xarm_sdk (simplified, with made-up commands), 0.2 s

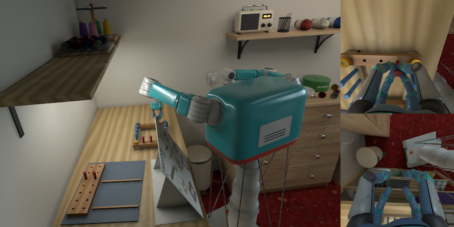R 367 -136 148, -2 1 -100, -50 87 2, 40, tips 0 -27 123, 27 0 123, 0 26 123, -26 0 123. L 587 255 77, 1 0 -100, 40 -92 0, 6, tips 0 11 122, 9 0 122, 0 -9 122, -11 0 122. Base. Camera -718 775 792, 81 -38 -44, -45 -89 -5
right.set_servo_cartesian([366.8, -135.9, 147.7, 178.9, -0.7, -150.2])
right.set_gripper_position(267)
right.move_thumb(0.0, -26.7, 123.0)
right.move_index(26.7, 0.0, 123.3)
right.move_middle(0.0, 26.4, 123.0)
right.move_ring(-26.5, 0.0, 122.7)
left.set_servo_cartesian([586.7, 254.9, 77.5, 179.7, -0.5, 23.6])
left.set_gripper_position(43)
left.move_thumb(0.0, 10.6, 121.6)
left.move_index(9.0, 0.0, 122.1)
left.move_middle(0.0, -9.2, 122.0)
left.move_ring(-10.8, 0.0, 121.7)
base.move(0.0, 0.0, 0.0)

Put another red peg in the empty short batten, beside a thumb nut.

right.set_servo_cartesian([367.1, -135.9, 146.8, 178.8, -0.8, -150.2])
right.set_gripper_position(268)
right.move_index(26.8, 0.0, 123.2)
right.move_middle(0.0, 26.3, 123.0)
right.move_ring(-26.9, 0.0, 122.9)
left.set_servo_cartesian([585.6, 255.1, 65.7, 179.8, -0.3, 23.6])
left.set_gripper_position(0)
left.move_thumb(0.0, -3.4, 112.7)
left.move_index(-12.0, 0.0, 108.1)
left.move_middle(0.0, 11.8, 108.1)
left.move_ring(10.3, 0.0, 107.7)
